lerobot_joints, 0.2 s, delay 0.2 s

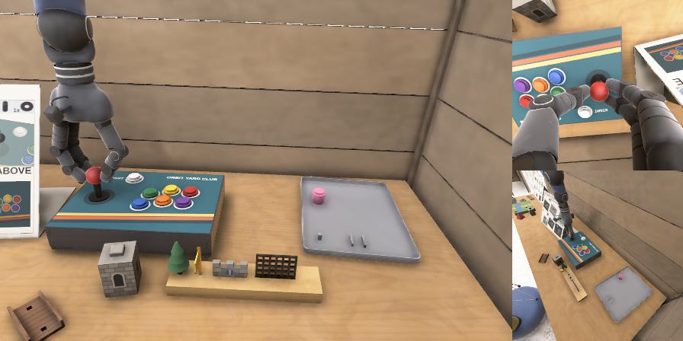R joints 116 11 130 117 40 5 112, 500 -639 118, 0 1 -100, 80 59 1, 22, tips 0 -23 176, 15 22 177, -15 22 178. Torso joints 796. Base. Camera -149 -472 443, 65 -60 -47, -67 -75 3
{"j1.pos": 116.3, "j2.pos": 11.1, "j3.pos": 130.2, "j4.pos": 117.3, "j5.pos": 39.5, "j6.pos": 5.0, "j7.pos": 112.5, "grip.pos": 15, "thumb_x.pos": 0.0, "thumb_y.pos": -22.9, "thumb_z.pos": 175.8, "index_x.pos": 15.2, "index_y.pos": 22.0, "index_z.pos": 177.2, "middle_x.pos": -15.2, "middle_y.pos": 21.8, "middle_z.pos": 177.6, "t1.pos": 795.9, "forward.pos": 0.0, "left.pos": 0.0, "turn_left.pos": 0.0}

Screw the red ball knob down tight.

{"j1.pos": 119.9, "j2.pos": 14.1, "j3.pos": 133.9, "j4.pos": 117.9, "j5.pos": 33.2, "j6.pos": 5.8, "j7.pos": 151.8, "grip.pos": 6, "thumb_x.pos": 0.0, "thumb_y.pos": -22.0, "thumb_z.pos": 175.8, "index_x.pos": 15.2, "index_y.pos": 22.0, "index_z.pos": 178.2, "middle_x.pos": -15.2, "middle_y.pos": 21.7, "middle_z.pos": 178.5, "t1.pos": 796.0, "forward.pos": 0.0, "left.pos": 0.0, "turn_left.pos": 0.0}
